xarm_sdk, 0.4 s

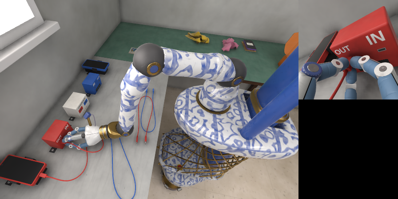R 661 299 849, 92 37 -14, 3 -44 -90, 6, tips 0 -8 145, 9 7 147, -9 11 147. Base. Camera 296 497 1447, 9 -64 -76, -98 -19 5
arm.set_servo_cartesian([661.5, 299.0, 849.1, -99.2, -24.8, -64.5])
arm.set_gripper_position(38)
arm.move_thumb(0.0, -7.6, 145.2)
arm.move_index(9.2, 6.7, 147.3)
arm.move_middle(-9.2, 11.2, 147.0)
base.move(0.0, 0.0, 0.0)

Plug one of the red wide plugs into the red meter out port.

arm.set_servo_cartesian([659.3, 298.2, 845.4, -99.2, -24.8, -64.5])
arm.set_gripper_position(83)
arm.move_thumb(0.0, -13.4, 144.9)
arm.move_index(13.9, 9.7, 146.6)
arm.move_middle(-13.9, 12.6, 146.3)
